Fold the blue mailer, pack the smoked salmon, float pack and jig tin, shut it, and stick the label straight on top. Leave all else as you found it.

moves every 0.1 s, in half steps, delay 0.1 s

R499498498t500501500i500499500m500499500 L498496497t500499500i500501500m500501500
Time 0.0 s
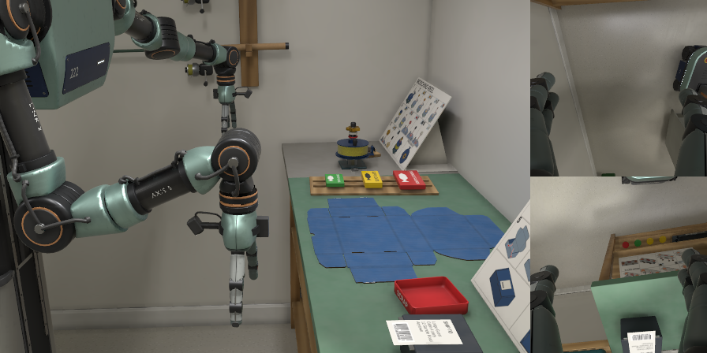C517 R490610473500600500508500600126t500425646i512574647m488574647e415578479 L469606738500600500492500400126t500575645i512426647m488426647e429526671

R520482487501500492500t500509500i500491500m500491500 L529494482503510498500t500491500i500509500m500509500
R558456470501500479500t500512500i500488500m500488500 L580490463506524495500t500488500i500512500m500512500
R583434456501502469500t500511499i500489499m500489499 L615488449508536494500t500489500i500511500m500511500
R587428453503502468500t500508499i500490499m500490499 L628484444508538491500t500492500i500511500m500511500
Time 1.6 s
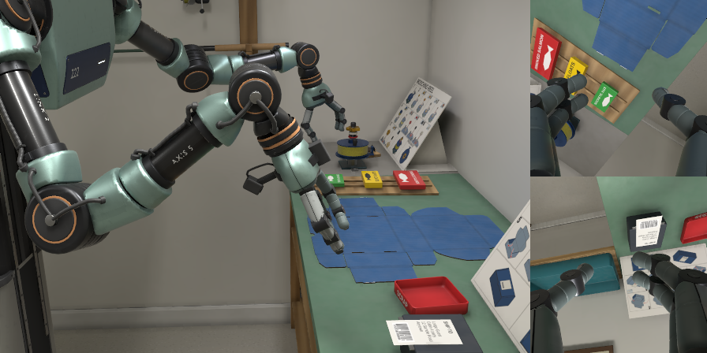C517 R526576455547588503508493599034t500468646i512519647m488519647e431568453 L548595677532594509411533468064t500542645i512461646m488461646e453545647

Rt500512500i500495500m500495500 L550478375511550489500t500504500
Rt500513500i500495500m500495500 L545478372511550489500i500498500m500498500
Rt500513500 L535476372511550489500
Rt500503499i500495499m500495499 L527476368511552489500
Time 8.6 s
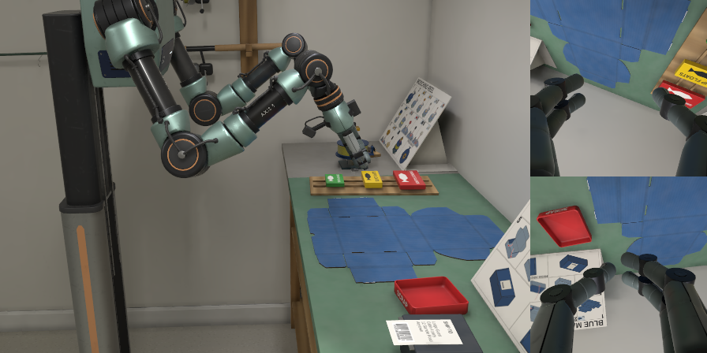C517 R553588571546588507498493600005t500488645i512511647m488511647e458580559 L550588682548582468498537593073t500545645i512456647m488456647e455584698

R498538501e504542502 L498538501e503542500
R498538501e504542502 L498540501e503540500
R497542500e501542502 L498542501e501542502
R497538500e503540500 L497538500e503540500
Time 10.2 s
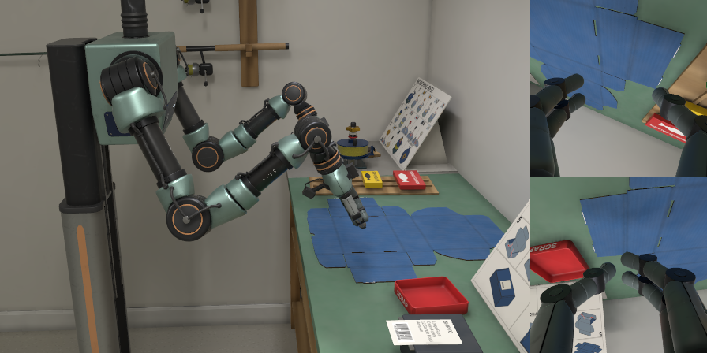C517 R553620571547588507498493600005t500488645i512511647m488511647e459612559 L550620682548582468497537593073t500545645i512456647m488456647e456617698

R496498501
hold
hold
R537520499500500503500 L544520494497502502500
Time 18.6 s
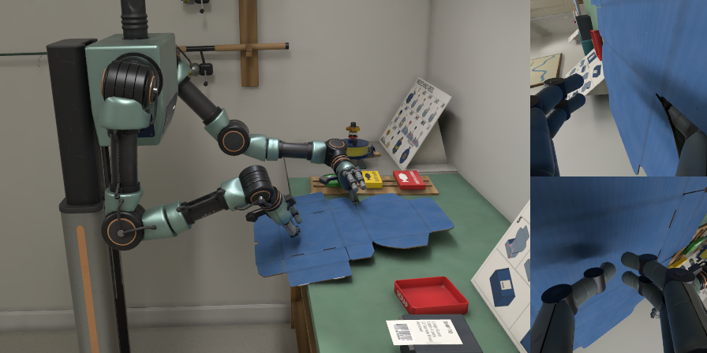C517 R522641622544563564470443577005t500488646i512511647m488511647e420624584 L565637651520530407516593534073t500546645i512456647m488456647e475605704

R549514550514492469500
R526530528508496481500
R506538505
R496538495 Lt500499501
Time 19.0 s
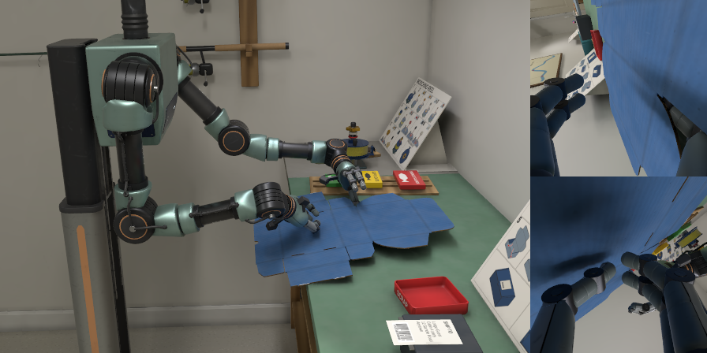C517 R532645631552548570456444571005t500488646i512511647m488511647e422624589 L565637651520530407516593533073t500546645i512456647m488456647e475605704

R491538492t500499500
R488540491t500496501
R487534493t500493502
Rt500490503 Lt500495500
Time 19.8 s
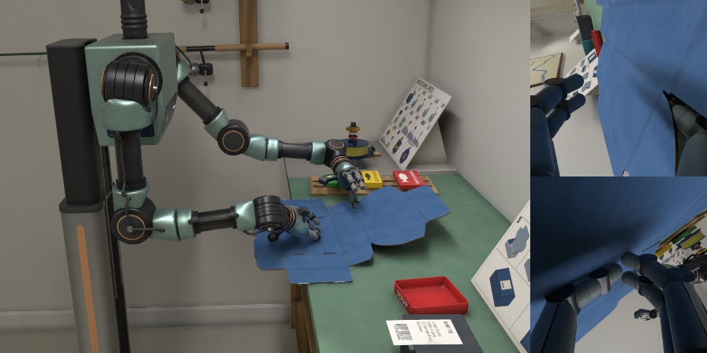C517 R532649630554547570455446571000t500495643i512511647m488511647e421624587 L564637651520530407516593533075t500548645i512456647m488456647e475605704

Rt500483505 L462466504507520467500t500494500
Rt500481506 L452460504510530457500
Rt500480506 L450462504510532454500
Rt500479506 L448466502507532454500
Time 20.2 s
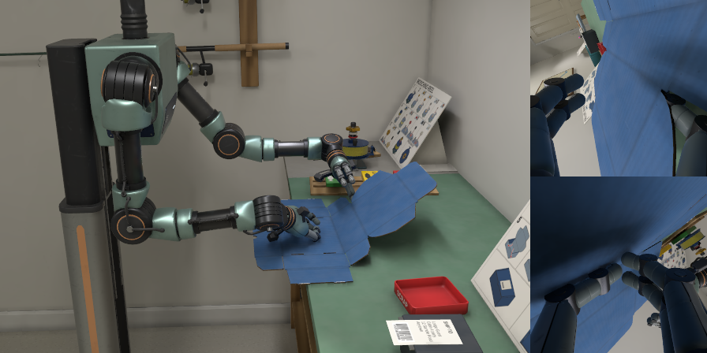C517 R532649630553547570455446571000t500495643i512511647m488511647e421624587 L557631652512530405543584532073t500546646i512456647m488456647e470608705

Rt500477506 L443472501505528454500
Rt500476507 L440480501504522456500
Rt500475507 L436486499504514459500
Rt500474507 L436494499504512459500
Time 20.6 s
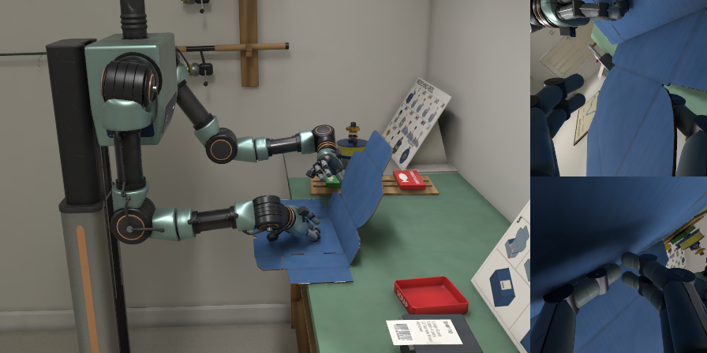C517 R532649630553547570455446571000t500494643i512511647m488511647e421624587 L545626653505531405573563524073t500546646i512456647m488456647e461614705

Rt500473507 L436502499503510458500
Rt500472507 L438512498502508460500t500495500
Rt500471507 L438520495503504462500
Rt500470507 L440528494503498465500
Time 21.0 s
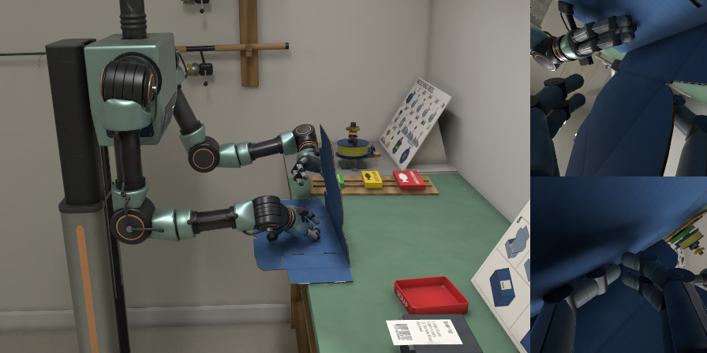C517 R532649630553546571454445570001t500493643i512511647m488511647e421624587 L532627653509531405590538521073t500546646i512456647m488456647e446620706

Rt500469507 L445530492504492469500
Rt500469507 L467520493504492482500
Rt500469507 L491506495502496496500t500495499
Rt500469507 L524490499501502514500t500496499
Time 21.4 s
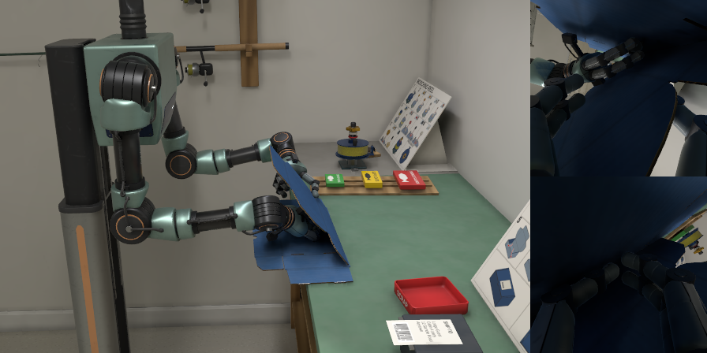C517 R531649630554546571454445570002t500491644i512511647m488511647e421624587 L522632652518531407595520525072t500545646i512456647m488456647e434623704

L548482503499506528500
L559478505501504534500t500499500
Rt500469507 L561482504504502538500
L560490502506496541500t500501500
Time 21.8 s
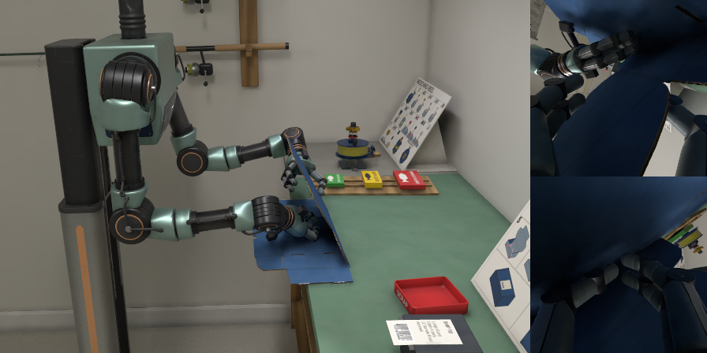C517 R531649630554546571454445570003t500491644i512511647m488511647e421624587 L531628653510533406590538523069t500542645i512456647m488456647e450619705

L561500504509490541500t500502500
L556512510509488538500t500502500
L546522517512488531500t500502501
Rt500468507 L538530526512488526500t500502501
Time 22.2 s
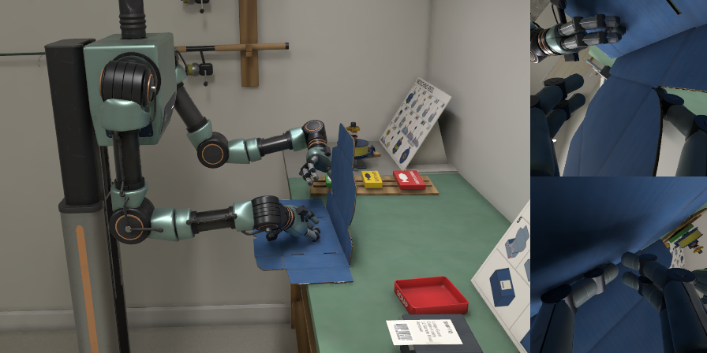C517 R531649630554546571454445570003t500491644i512511647m488511647e421624587 L543629655505540409574560530071t500544645i512456647m488456647e463613706

L531534534509490521500
L510532545494488512500t500501500
Rt500468506 L488524553482486503500
L456500534
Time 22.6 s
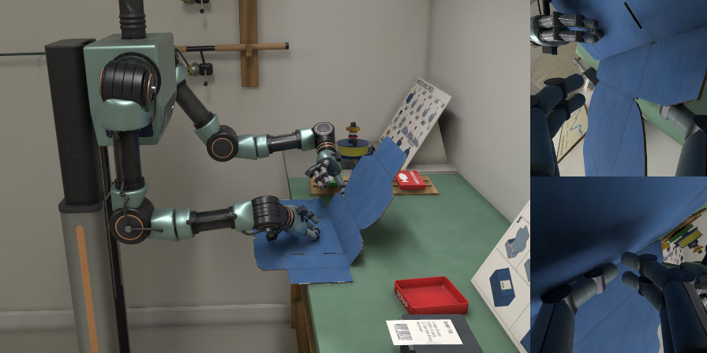C517 R531649630554546571455445570003t500491644i512511647m488511647e421624587 L547636664507541409563569536073t500546646i512456647m488456647e463612713

L436474506494496499500
L433464469t500499500
L440470445
L455488429
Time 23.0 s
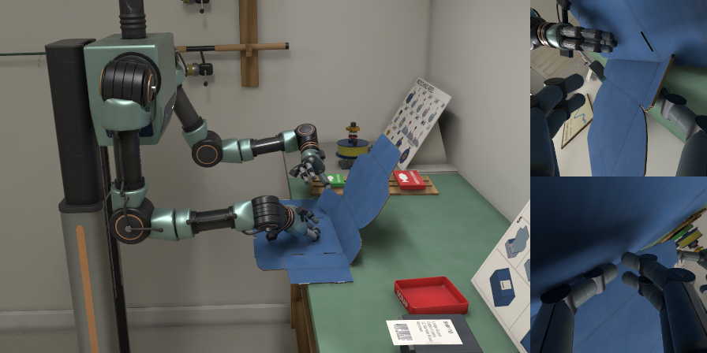C517 R531648630554546571454445570003t500490644i512511647m488511647e421624587 L534631664510537408563570535075t500548646i512456647m488456647e449619712

L470512419t500497500
L500528419
L521532423t500497499
L522522453500502500500
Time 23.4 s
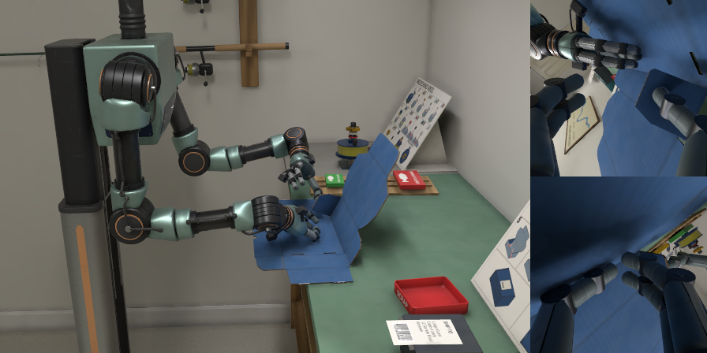C517 R531648630554546571454445570004t500490644i512511647m488511647e421624587 L530633648510537408563570535072t500545646i512456647m488456647e447620699

L508508484
L490492520t500501500
L480482543
L488476557t500502501
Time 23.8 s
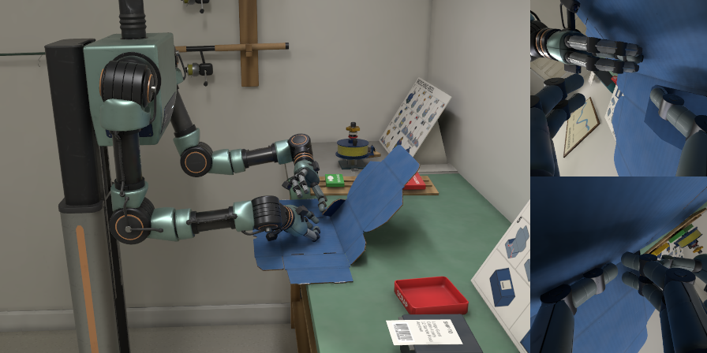C517 R531649630554546571454445570003t500490644i512511647m488511647e421624587 L530634647509537408563570534071t500543645i512456647m488456647e446620701

R494526492 L504476560t500502501
R496500498498498507500 L521484560
R501464504t500470506 L528492556500498503500
R512426503498498504500 L516492541500484513500
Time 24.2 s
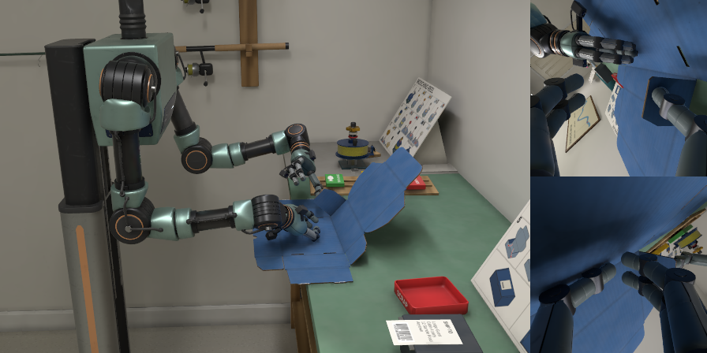C517 R531647631552547571455445570014t500480647i512511647m488511647e421624588 L531630660509537408563570534073t500546646i512456647m488456647e448619713

R518402501t500489502 L498486527503468523500
R508428501t500518498 L485480519504460528500
R497470500t500525496 L482476519502460529500
Rt500521495 L485478519503460530500
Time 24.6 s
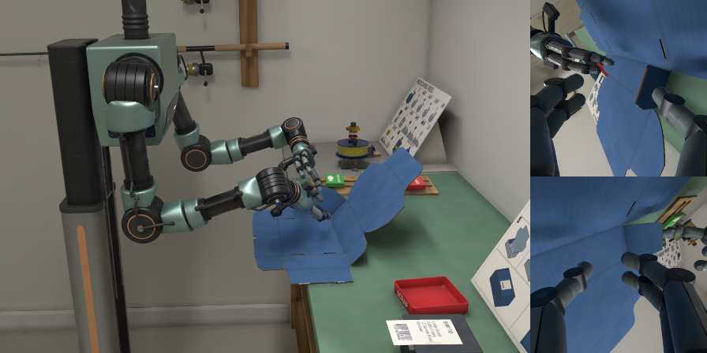C517 R534632631551548571455445570021t500472650i512511647m488511647e427624590 L532627666523541412541578547073t500546646i512456647m488456647e440620718

Rt500511497 L488480517503458530500
L489480516503458530500
L489480519502460529500
L487480520502460529500
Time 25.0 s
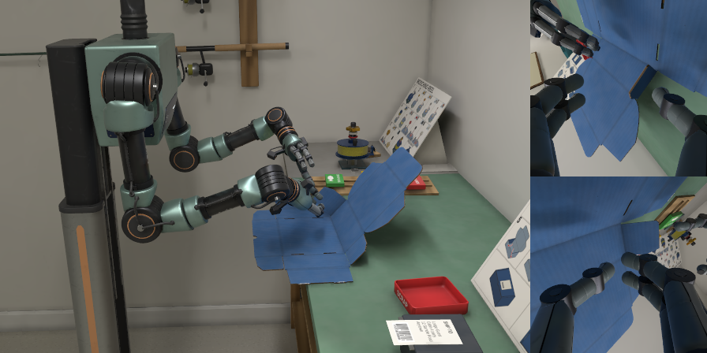C517 R534632631551548571455444570006t500488646i512511647m488511647e427624590 L530623671538550422507582557073t500546646i512456647m488456647e433621720

L488482517502462529500
L492486509502476519500
hold
hold
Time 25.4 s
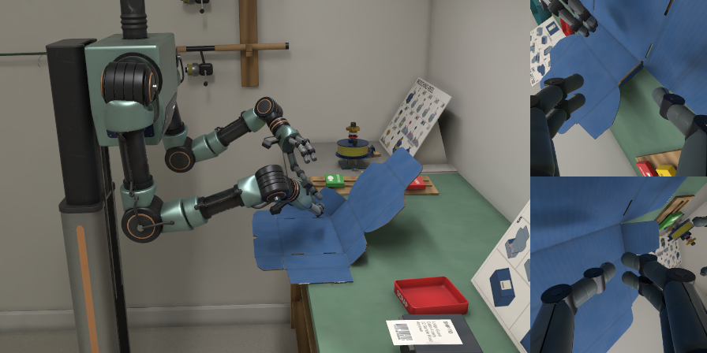C517 R534632631551548571455444570005t500488646i512511647m488511647e427624590 L529620674545558432482580557073t500546646i512456647m488456647e431622719

hold
hold
hold
B497498500
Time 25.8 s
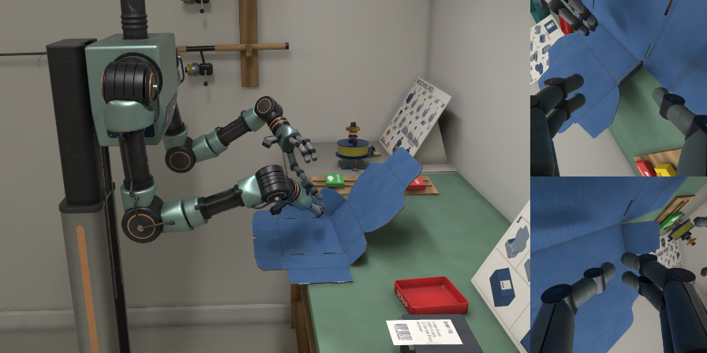C517 R534632631551548571455444570005t500488646i512511647m488511647e427624590 L529620674545558432482580557073t500546646i512456647m488456647e431622719

B488493501
B474485502
B462477503
B453472504
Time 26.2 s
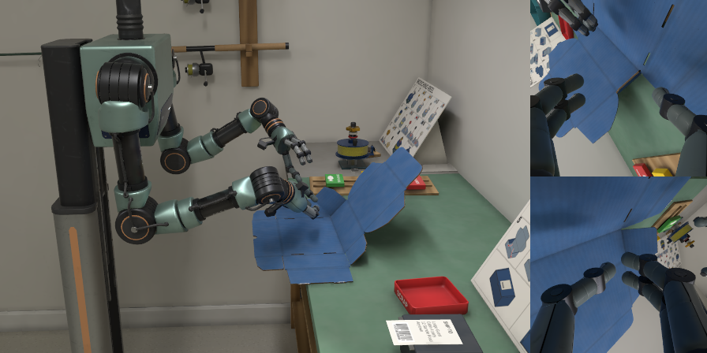C517 R525632627551549571455445570005t500488646i512511647m488511647e417624584 L520621670545558432481580557073t500546646i512456647m488456647e421622713

B450469505
L500500497500498500500 B450470504
B455473504
B464479503
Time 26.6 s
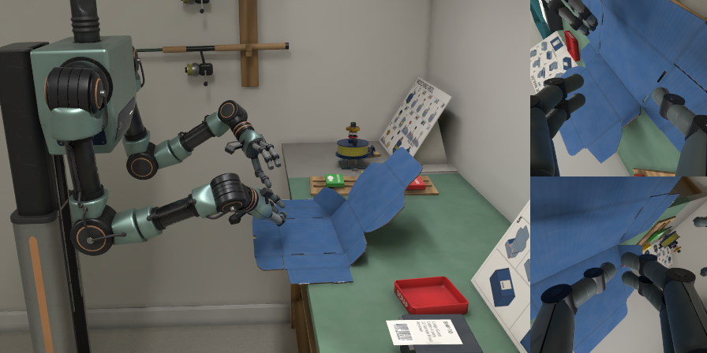C517 R504632614550548572454444569005t500488646i512511647m488511647e398624571 L498620657547558433481580557073t500546646i512456647m488456647e401622700

B477486502
hold
hold
hold
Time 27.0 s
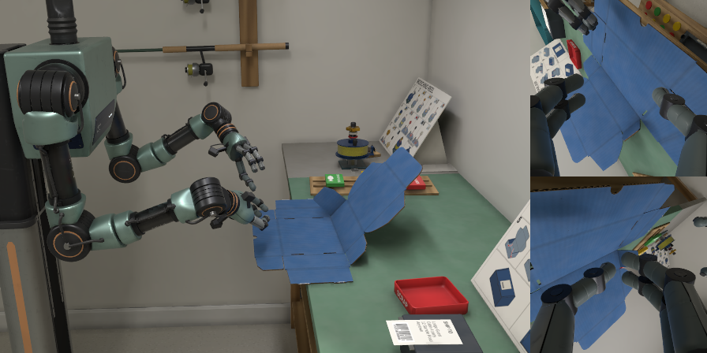C517 R498632611550548572453444569005t500488646i512511647m488511647e393624567 L492620653547558434481580556073t500546646i512456647m488456647e395622696

hold
hold
hold
hold
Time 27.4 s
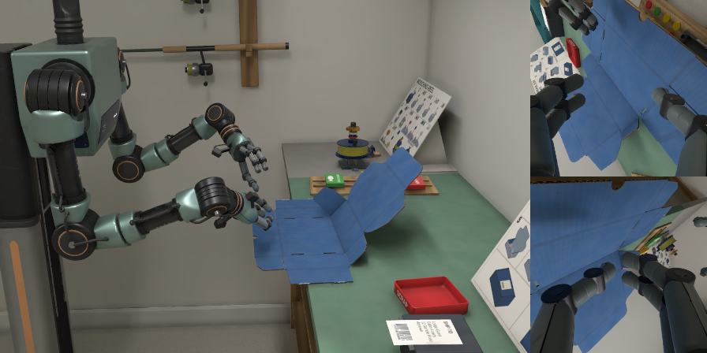C517 R499632611550548572454444569005t500488646i512511647m488511647e393624568 L493620654547558433480580556073t500546646i512456647m488456647e395622697

hold
R501500502
hold
hold
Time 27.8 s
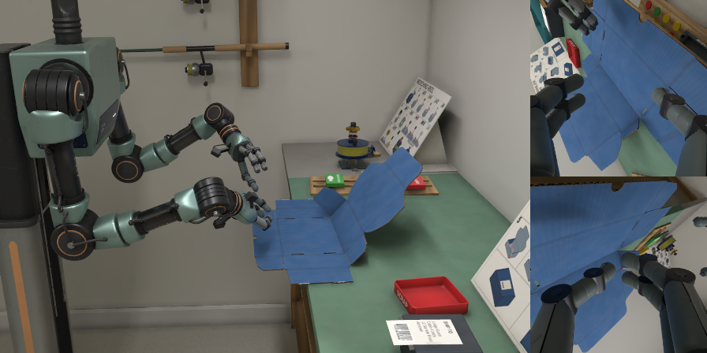C517 R499632611550548572454444569005t500488646i512511647m488511647e393624568 L493621654547558433480580556073t500546646i512456647m488456647e395622697

R496502498 L496502498
R497516500e502518499 L497516500e500518500
R499532498e503536500 L497532500e503536500
R500540500e503546500 L500540500e503546500
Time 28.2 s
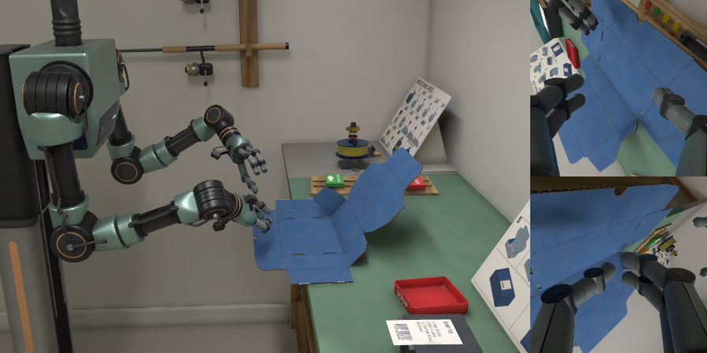C517 R499636611550548572454444569005t500488646i512511647m488511647e393627568 L493624654547558434480580556073t500546646i512456647m488456647e394625697

R500536500e502542499 L500538500e503542500
R497526500e500528500 L499526498e503528500
hold
L497498500
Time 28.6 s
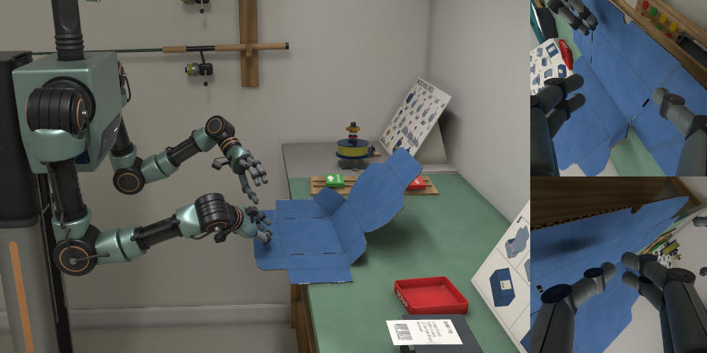C517 R499641611550548572454444569005t500488646i512511647m488511647e393633568 L493630654547558433480580556073t500546646i512456647m488456647e395631697

hold
hold
R525490506502504522500 L468504479475502494500
R548480513503508546500 L440506458451502490500
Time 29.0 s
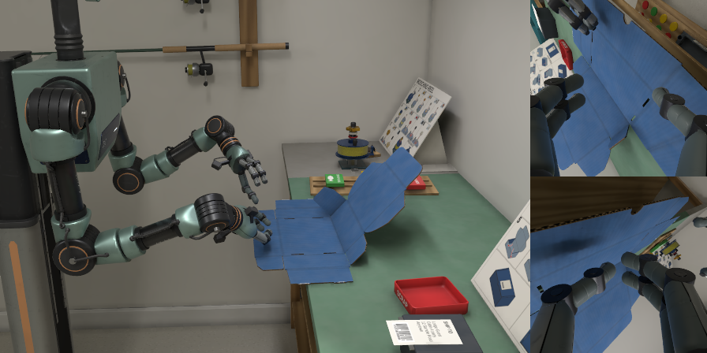C517 R501641612548551572458442569005t500488646i512511647m488511647e396633568 L491630652547553430482584551073t500546646i512456647m488456647e391631698

R559474518503512556500 L426510453442502487500
R560474519504512558500 L433516453445500487500
R561474516504512558500 L459548456464500493500
R561476513503512556500 L489578460
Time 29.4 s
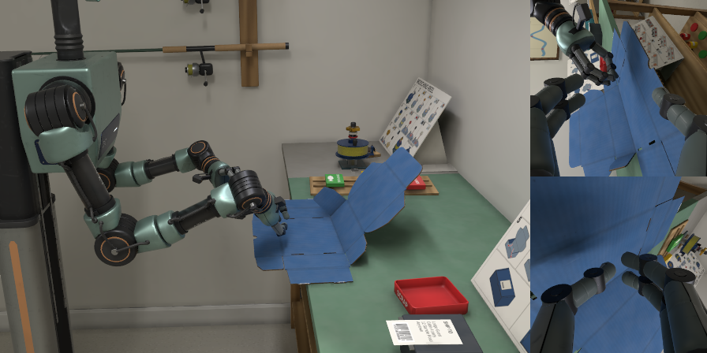C517 R513636616530564571490429569005t500488646i512511647m488511647e421627571 L479634643550522416489598519073t500546646i512456647m488456647e371631693

R563478512503512556500 L516580462
R562480515503510556500 L526562468
R557492522503508546500 L518532481
R549512528501508534500
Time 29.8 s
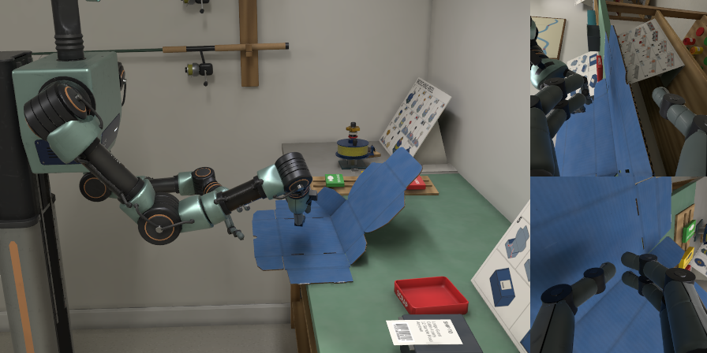C517 R526634619508570571523430567005t500488646i512511647m488511647e444613572 L483648636550521416489598518073t500546646i512456647m488456647e374632683

R539538531500506520500
R526560528 L496498501
R513564513
R503554498
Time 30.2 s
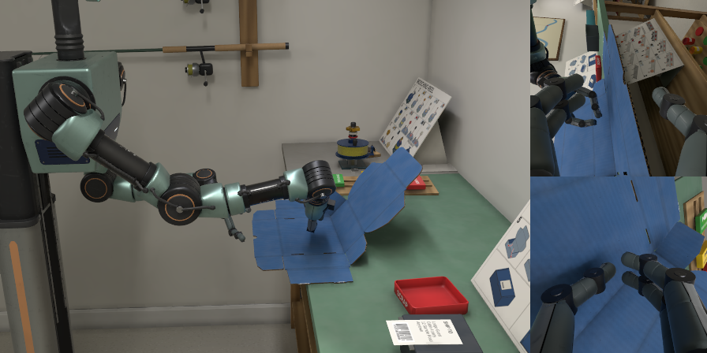C517 R532644624503571571531432567005t500488646i512511647m488511647e451605573 L483648636549521416489598518073t500546646i512456647m488456647e374632682

R499542486
R497532482
R497522487
Rt500491503
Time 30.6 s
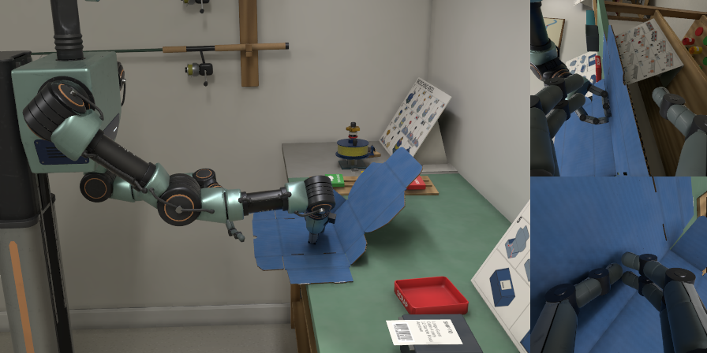C517 R532650622504570571531431566000t500498641i512511647m488511647e451606572 L482648636549521416489598518073t500546646i512456647m488456647e374632682

Rt500487505
Rt500485506
Rt500483507
Rt500481507
Rt500479507 L502500499
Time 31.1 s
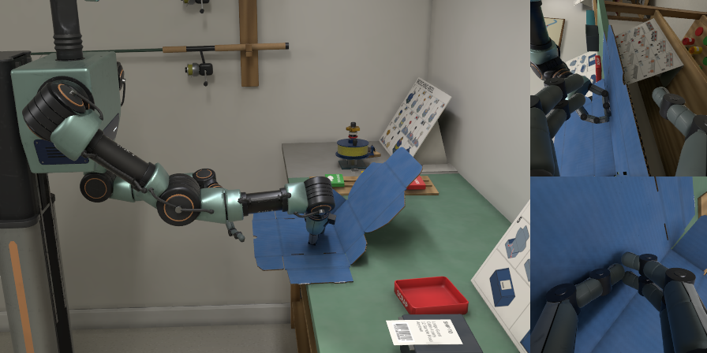C517 R532649623504570571530431566000t500497642i512511647m488511647e451606572 L483648636549521416489598518073t500546646i512456647m488456647e374632682

Rt500478507 L504500499
Rt500477508
Rt500476508
Rt500475508
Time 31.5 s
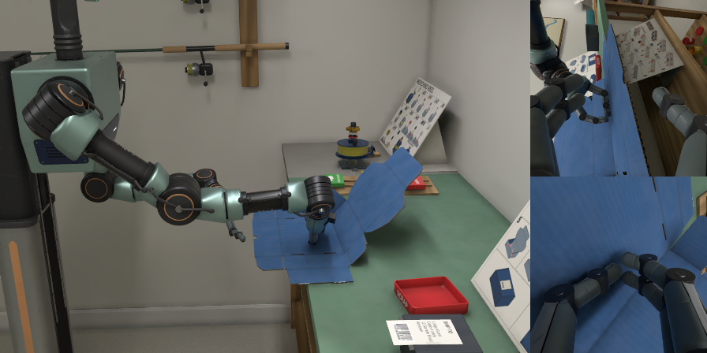C517 R533649623504570571530431566000t500494643i512511647m488511647e452606572 L483648636549521416489598518073t500546646i512456647m488456647e375632682

Rt500474507
Rt500473507 L509498495
Rt500473507 L524496489500498500500
R495520491t500472507 L539494482
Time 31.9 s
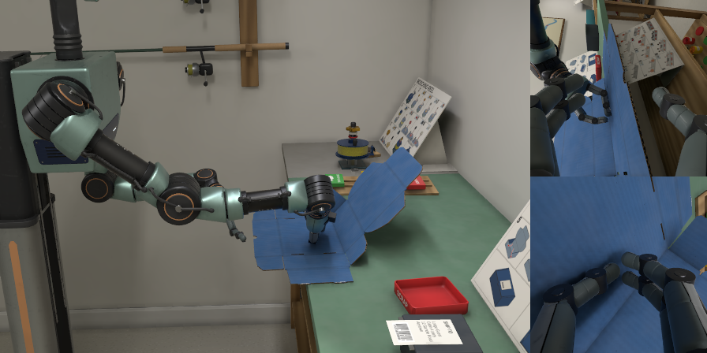C517 R533648623505570571530431566001t500492644i512511647m488511647e452605572 L485648636550521416489598518073t500546646i512456647m488456647e377633681

Rt500472507 L544494481
Rt500471507 L536484485502500499500
L521466491502502499500
Rt500470506 L510452497
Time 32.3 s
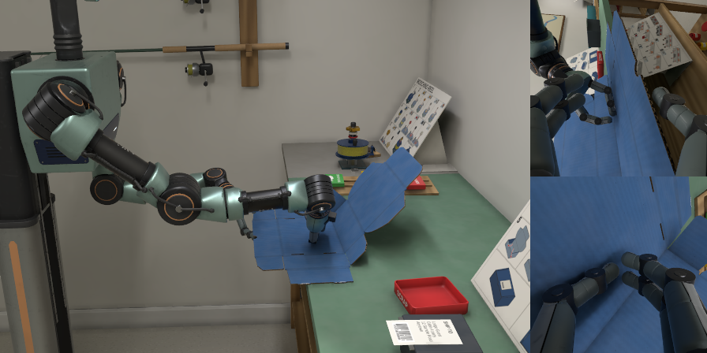C517 R533648623504570571530431566002t500492644i512511647m488511647e452606572 L492644633550521416490598518073t500546646i512456647m488456647e384633678

L512448499500504500500
Rt500470506 L524448499501506502500
L540446499504510502500
R493524491498500504500 L554452498507510502500t500495500
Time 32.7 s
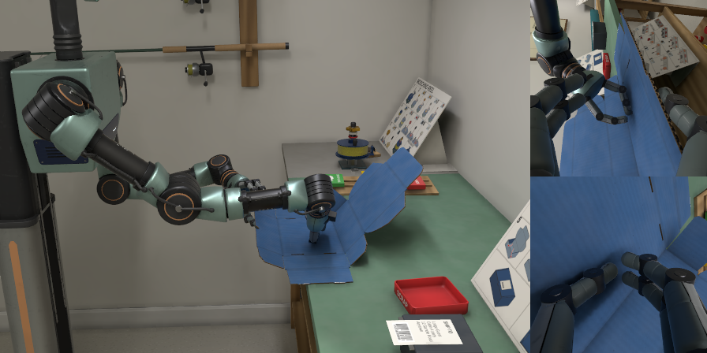C517 R533648623505570571530431566004t500490644i512511647m488511647e452605572 L496634633546523414489597520077t500550646i512456647m488456647e391633679

L568464500508510501500t500494499
L577480498510508503500t500494499
L580500496514504505500t500495500
L569514495516500505500
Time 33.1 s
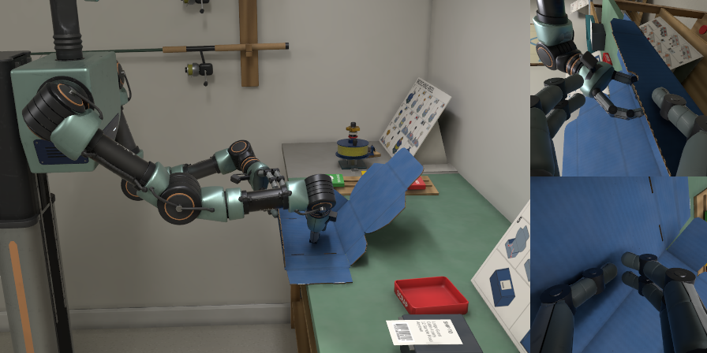C517 R533648623505570571530431566004t500490644i512511647m488511647e452605572 L510630633540530413486595527072t500544645i512456647m488456647e410630680

L549526495515500503500
L530528497511500501500t500499500
L515518496t500502500
Lt500505501
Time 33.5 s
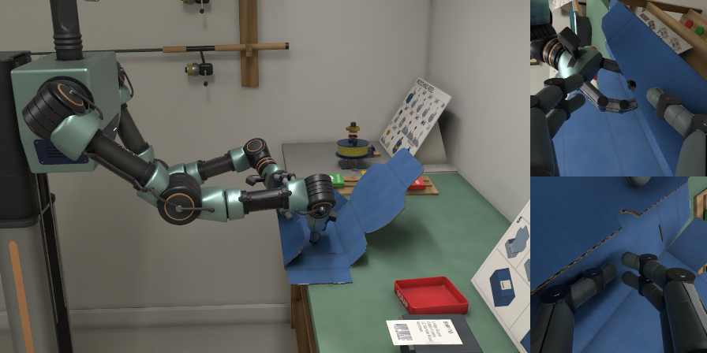C517 R533648623505570571530431566004t500489644i512511647m488511647e452605572 L516634632538537416484593534066t500538644i512456647m488456647e416627678

Lt500508501
Rt500473506 L509508498t500509501
Lt500510501
L494498499496500495500t500512501
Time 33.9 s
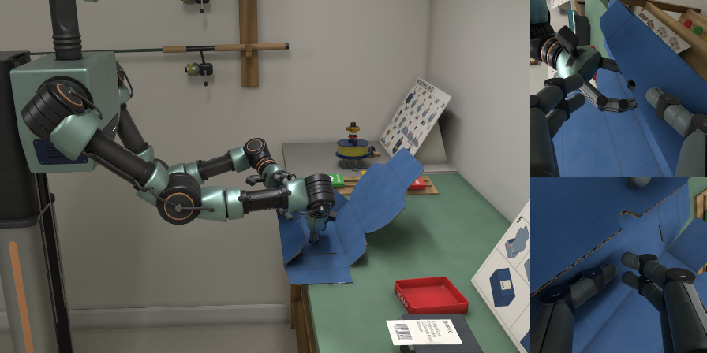C517 R533648623505570571530431566004t500489644i512511647m488511647e452605572 L516634632539538416484593534066t500539645i512456647m488456647e416627678

L468480502485500491500t500513501
L441470505481498489500t500513501
L423468509485496491500
Rt500473507 L432464517490496497500
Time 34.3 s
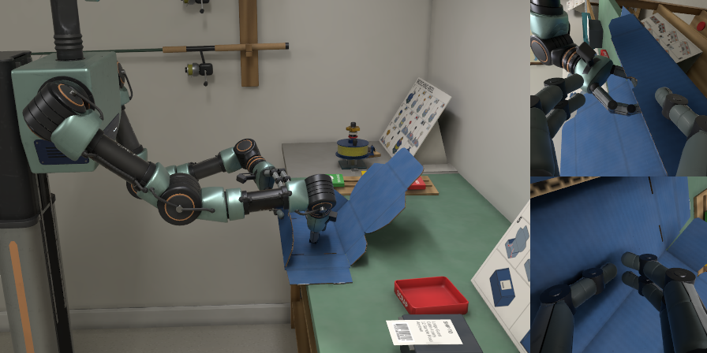C517 R533648623505570571530431566004t500489644i512511647m488511647e452605572 L506628634542527413488596525079t500552646i512456647m488456647e405631681

L458448530494496505500t500498500
L491446547495490519500t500494500
Rt500474506 L523466563495482542500t500494500
L543488573492474559500
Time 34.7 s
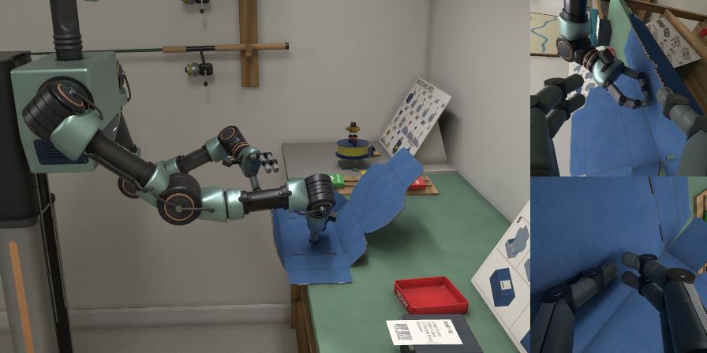C517 R533648623505570571530431566004t500490645i512511647m488511647e452605572 L503619643545530416472594519075t500548646i512456647m488456647e403631692

L552494576492470565500t500498499
L552496576492470565500
L550496575492470565500t500499500
L551500562489468564500
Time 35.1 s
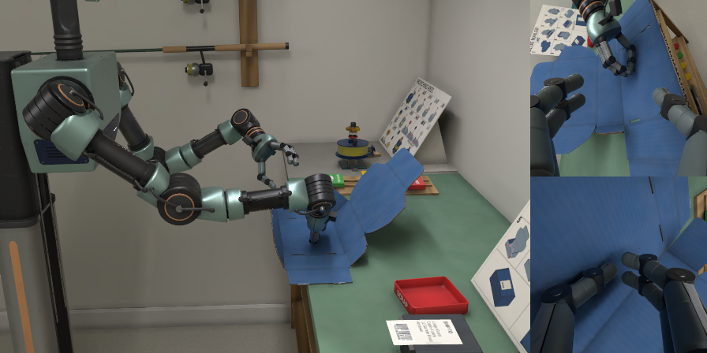C517 R533648623505570571530431566004t500490645i512511647m488511647e452605572 L513619660544546423430571504073t500546645i512456647m488456647e416624704

L551506536484464561500
L548514513481460557500
Rt500475506 L547518502479460554500
L547518499478458553500
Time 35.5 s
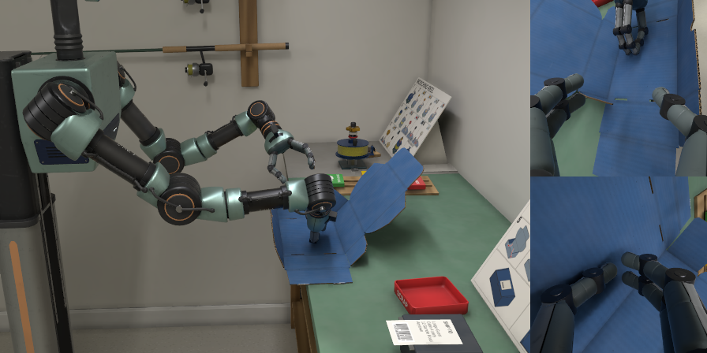C517 R533648623505570571530431566004t500490645i512511647m488511647e452605572 L524621665542555428410534474073t500545646i512456647m488456647e426619703

L549518498479458554500
L549518498479458554500
L549518498479458554500
L547520499479458554500
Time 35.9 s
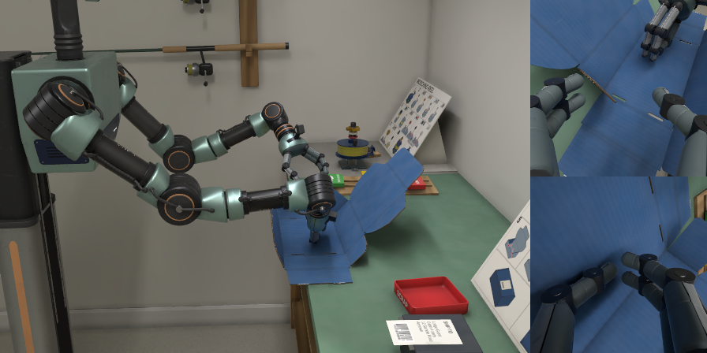C517 R533648623505570571530431566004t500490645i512511647m488511647e452606572 L534625665540560431417493445073t500545646i512456647m488456647e435614698

L547518499479458554500
L539514498481464545500
L520506500490480523500
hold
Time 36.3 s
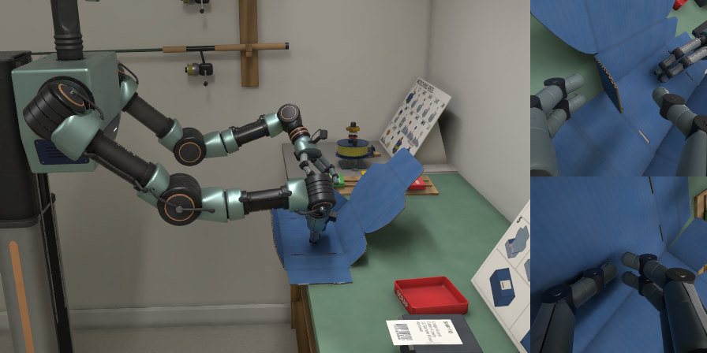C517 R533648623505570571530431566004t500490645i512511647m488511647e452606572 L541628666538563432438462431073t500545646i512456647m488456647e442609696

hold
Rt500476505 L500500497
hold
hold
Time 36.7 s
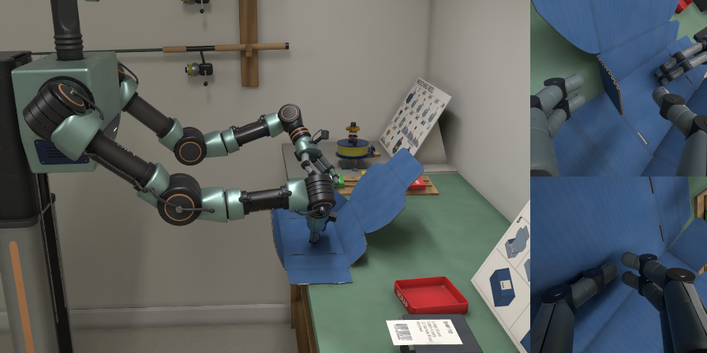C517 R533648623505570571530431566003t500491644i512511647m488511647e451606572 L541628666538563432439462431073t500545646i512456647m488456647e442609696

L500500497
Rt500474507 L500502497
hold
L500500497
hold
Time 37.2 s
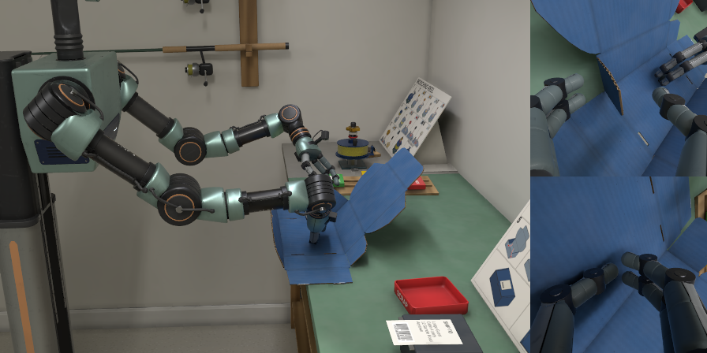C517 R533648623505570571530431566003t500491644i512511647m488511647e451606572 L541629665538563432438462431073t500545646i512456647m488456647e442609695

L502502493
L516520472501502502500
Rt500474507 L534542449501504502500
L538550438
L532548443502502499500
